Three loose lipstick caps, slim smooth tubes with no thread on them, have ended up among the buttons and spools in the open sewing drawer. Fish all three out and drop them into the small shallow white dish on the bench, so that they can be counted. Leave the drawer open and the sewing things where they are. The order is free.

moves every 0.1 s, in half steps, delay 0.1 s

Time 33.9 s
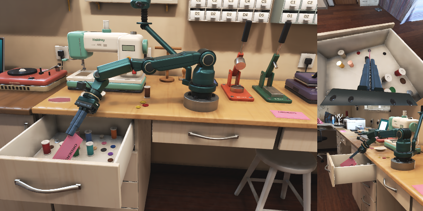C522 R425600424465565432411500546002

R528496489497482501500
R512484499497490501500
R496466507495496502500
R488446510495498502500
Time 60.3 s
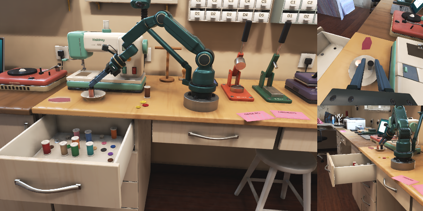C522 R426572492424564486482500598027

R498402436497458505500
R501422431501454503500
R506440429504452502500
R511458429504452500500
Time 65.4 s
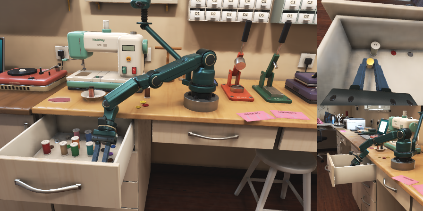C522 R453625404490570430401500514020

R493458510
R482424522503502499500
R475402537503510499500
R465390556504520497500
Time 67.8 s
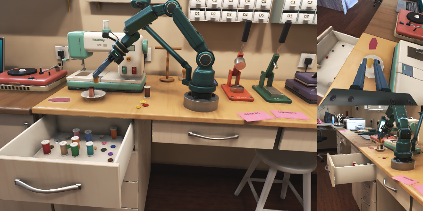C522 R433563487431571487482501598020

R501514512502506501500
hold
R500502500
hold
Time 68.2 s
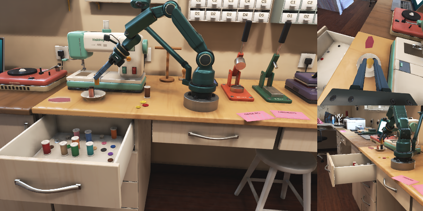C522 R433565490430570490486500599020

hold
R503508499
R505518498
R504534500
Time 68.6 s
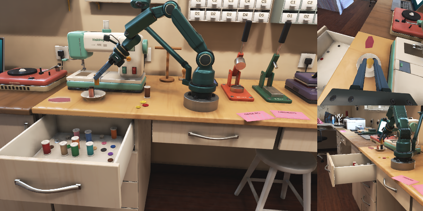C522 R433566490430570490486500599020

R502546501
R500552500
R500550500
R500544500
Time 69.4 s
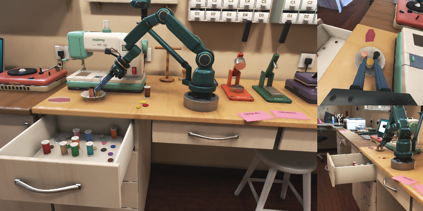C522 R433579490430570490486500599020

hold
hold
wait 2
R504482500
R509462500
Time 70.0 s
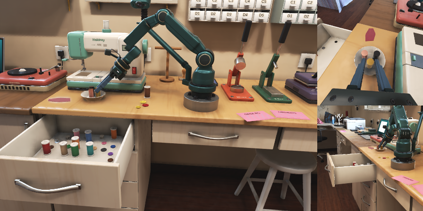C522 R433580490430570490486500599027

R513438500499498502500
R517420502499498502529
R518404500499496502500
R520396501499496502535
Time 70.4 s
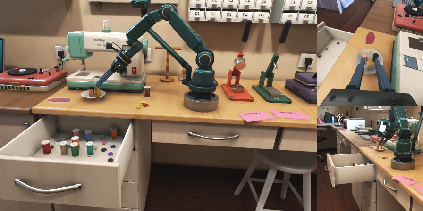C522 R435571490429570489485500599045

R520398501498494504500
R521410504498494504500
R518428504
R516446504501496503500
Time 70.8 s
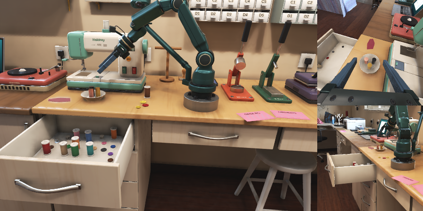C522 R439554490428569487482500598080

R510466503
R506484501
hold
hold
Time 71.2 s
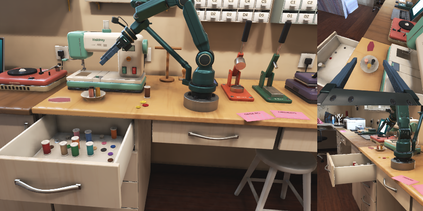C522 R441547490428568486480500598080

hold
hold
hold
hold
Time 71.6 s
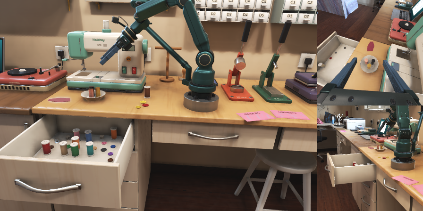C522 R441547490428568486480500598080

hold
hold
hold
hold
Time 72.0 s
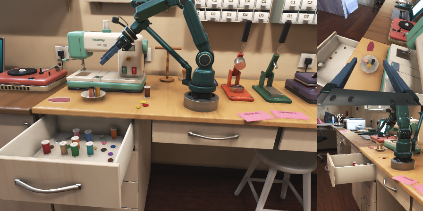C522 R441547490428568486480500598080

done
